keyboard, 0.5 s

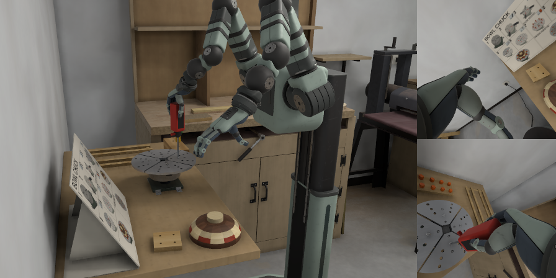R -119 367 1403, 1 100 1, -74 0 67, 36, tips 18 15 104, 17 64 106, 3 63 104, -11 62 101. L 37 336 905, 1 100 0, 88 -1 48, 81, tips 13 31 88, 18 -110 90, 4 -111 90, -11 -111 88. Base. Camera 654, 0 32 95, 100 -1 0

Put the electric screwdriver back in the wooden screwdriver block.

R> r2 s1 q14 x15 thumb -4 0 1 index 0 -1 0 ring 0 -1 0
